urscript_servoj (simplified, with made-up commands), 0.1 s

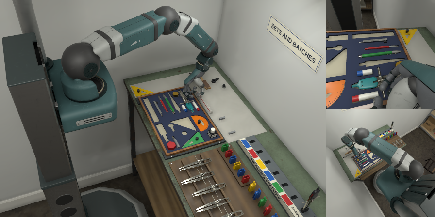R joints -19 80 56 67 -111, 560 137 866, 7 -57 -82, -73 53 -43, 7, tips 18 31 106, 18 62 108, 6 43 73. Torso joints 808. Base. Camera -33 -840 1893, 29 66 -70, 93 -38 3
servoj([-0.3376, 1.4039, 0.9745, 1.1776, -1.9435])
rq_move(238)
set_thumb([0.018, 0.031, 0.106])
set_index([0.018, 0.062, 0.108])
set_middle([0.006, 0.043, 0.073])
set_torso([0.808])
set_base([0.000, 0.000, 0.0000])

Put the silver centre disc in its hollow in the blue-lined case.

servoj([-0.3273, 1.3929, 0.9576, 1.0252, -1.6266])
rq_move(234)
set_thumb([0.017, 0.030, 0.107])
set_index([0.017, 0.063, 0.108])
set_middle([0.006, 0.044, 0.075])
set_base([0.000, 0.000, -0.0005])
